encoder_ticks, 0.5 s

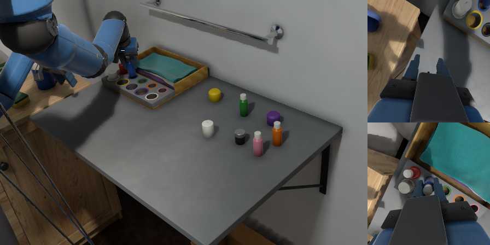R joints -37 46 47 0 -71 0, 633 194 79, 30 23 -93, 59 -81 -1, 27. L joints 13 -12 132 0 -99 0, 410 289 92, 36 8 -93, 22 -98 0, 46. Torso joints 687. Base. Camera -323 -1035 846, 57 59 -57, 65 -75 -12
1633,2569,2587,2050,1238,2050,27,2191,1916,3555,2047,922,2050,46,687,0,0,2048

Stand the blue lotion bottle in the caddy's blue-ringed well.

1633,2572,2573,2050,1249,2050,21,2191,1916,3555,2047,922,2050,46,687,0,0,2048
